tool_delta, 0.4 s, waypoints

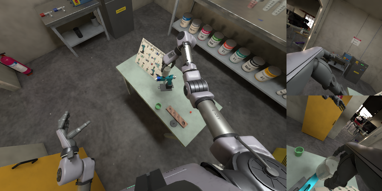R 183 623 469, -2 100 -1, -94 -2 -35, 48, tips 15 3 124, 24 89 125, 5 43 74, -11 40 66, -27 38 60. L -341 506 69, 25 36 90, 91 22 -34, 96, tips 15 12 123, 26 -105 124, 5 -106 125, -16 -106 122, -40 -102 103. Base. Head -18 69. Camera 958, 0 93 36, 100 0 0

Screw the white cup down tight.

R500500500500500500489t500507500i500489500m500500500r500501499l500500499 L500500500 B500500500 E500500
